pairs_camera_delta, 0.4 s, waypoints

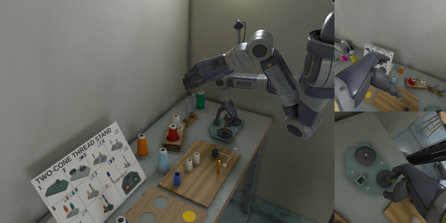R 276 49 1409, -37 72 59, 88 47 -2, 32, tips 15 20 124, 24 64 123, 5 70 123, -10 40 63, -22 39 58. L 120 -111 961, -13 37 92, 98 -8 17, 96, tips 15 12 123, 21 -106 124, 4 -106 125, -13 -107 122, -28 -104 102. Base. Camera 865, -2 -85 -53

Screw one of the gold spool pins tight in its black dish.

R: position x=+15 y=+3 z=-6 rotation rx=-0.9 ry=+1.3 rz=-1.2 grip=+22 thumb thumb_x=+0 thumb_y=+1 thumb_z=+0 index index_x=-4 index_y=+31 index_z=+1 middle middle_x=+4 middle_y=+17 middle_z=+3 ring ring_x=+0 ring_y=+0 ring_z=+3 little little_x=+1 little_y=+0 little_z=+2 | L: position x=+2 y=+0 z=-1 rotation rx=+0.0 ry=-0.1 rz=+0.1 | base forward=+0 left=+0 turn_left=+0.0
